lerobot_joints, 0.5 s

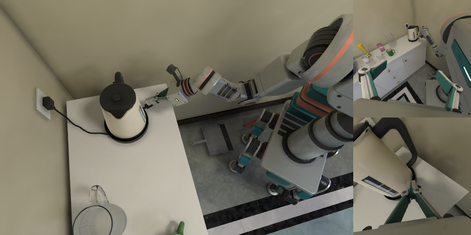R joints 3 15 48 128 32 -108 -112, 372 -738 877, 37 -68 -64, -93 -30 -22, 0. L joints 76 35 -12 141 -106 109 -29, 319 97 1237, 18 -83 -52, -96 -2 -30, 144. Torso joints 253. Camera 693 -473 1621, -39 -16 -91, -51 86 6
{"right_j1.pos": 2.5, "right_j2.pos": 14.7, "right_j3.pos": 47.6, "right_j4.pos": 127.7, "right_j5.pos": 31.7, "right_j6.pos": -107.9, "right_j7.pos": -112.3, "right_grip.pos": 0, "left_j1.pos": 75.6, "left_j2.pos": 35.2, "left_j3.pos": -11.6, "left_j4.pos": 141.0, "left_j5.pos": -106.3, "left_j6.pos": 109.5, "left_j7.pos": -28.9, "left_grip.pos": 100, "t1.pos": 253.2}

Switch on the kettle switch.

{"right_j1.pos": 2.4, "right_j2.pos": 14.8, "right_j3.pos": 47.8, "right_j4.pos": 127.5, "right_j5.pos": 31.9, "right_j6.pos": -107.6, "right_j7.pos": -112.5, "right_grip.pos": 0, "left_j1.pos": 75.6, "left_j2.pos": 35.2, "left_j3.pos": -11.6, "left_j4.pos": 141.0, "left_j5.pos": -106.3, "left_j6.pos": 109.5, "left_j7.pos": -28.8, "left_grip.pos": 100, "t1.pos": 253.1}
